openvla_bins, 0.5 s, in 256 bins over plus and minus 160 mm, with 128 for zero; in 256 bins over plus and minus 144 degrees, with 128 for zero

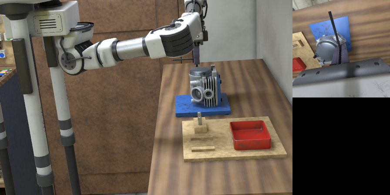R 193 -140 1863, 7 94 32, 3 -32 95, 4. Base. Camera 657, -8 -94 -32

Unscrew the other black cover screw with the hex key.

128 128 128 124 88 114 0 128 128 128
